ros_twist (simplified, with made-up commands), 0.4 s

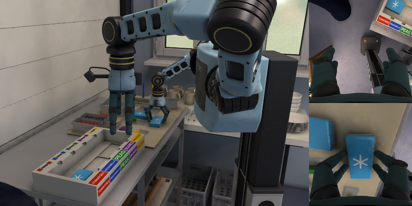R 239 -550 33, 0 0 -100, -96 26 0, 62, tips 19 -39 131, 19 39 131, -19 39 131, -19 -39 131. L 347 220 338, 0 0 -100, 0 -100 0, 112, tips 19 66 131, 19 -66 131, -19 -66 131, -19 66 131. Base. Camera 279 931 619, -2 -95 -32, -100 1 1

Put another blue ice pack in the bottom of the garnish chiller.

right_twist: {linear: {x: 0.000, y: 0.000, z: 0.000}, angular: {x: 0.00, y: 0.00, z: 0.00}}
right_gripper: {position: 0.037}
right_thumb: {thumb_x: 0.000, thumb_y: 0.080, thumb_z: -0.020}
right_index: {index_x: 0.000, index_y: -0.114, index_z: -0.037}
right_middle: {middle_x: 0.000, middle_y: -0.114, middle_z: -0.037}
right_ring: {ring_x: 0.000, ring_y: 0.114, ring_z: -0.037}
left_twist: {linear: {x: 0.000, y: 0.000, z: 0.000}, angular: {x: 0.00, y: 0.00, z: 0.00}}
left_gripper: {position: 0.112}
left_thumb: {thumb_x: 0.000, thumb_y: 0.000, thumb_z: 0.000}
left_index: {index_x: 0.000, index_y: 0.000, index_z: 0.000}
left_middle: {middle_x: 0.000, middle_y: 0.000, middle_z: 0.000}
left_ring: {ring_x: 0.000, ring_y: 0.000, ring_z: 0.000}
cmd_vel: {linear: {x: 0.000, y: 0.000}, angular: {z: 0.000}}
